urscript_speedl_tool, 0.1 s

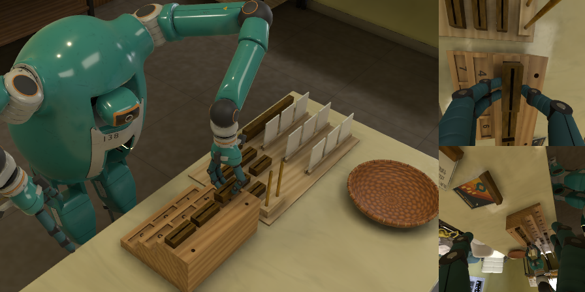R -288 931 849, 44 88 19, -41 1 91, 126, tips 0 -75 146, 12 74 147, -12 74 147. L 80 1106 1156, 10 99 -9, 76 -14 -63, 27, tips 0 22 145, 12 -22 146, -12 -22 146. Base. Camera 2025, 3 64 77, 100 -5 0

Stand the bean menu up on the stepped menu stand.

speedl(in_tool([0.000, 0.000, 0.000, 0.00, 0.00, 0.00]), a=5) # right
rq_move(0) # right
set_thumb([0.000, 0.000, 0.000]) # right
set_index([0.000, 0.000, 0.000]) # right
set_middle([0.000, 0.000, 0.000]) # right
speedl(in_tool([-0.001, -0.002, 0.020, -0.04, 0.00, 0.00]), a=5) # left
rq_move(231) # left
set_thumb([0.000, 0.000, 0.000]) # left
set_index([0.000, 0.000, 0.000]) # left
set_middle([0.000, 0.000, 0.000]) # left
set_base([0.000, 0.000, 0.00])
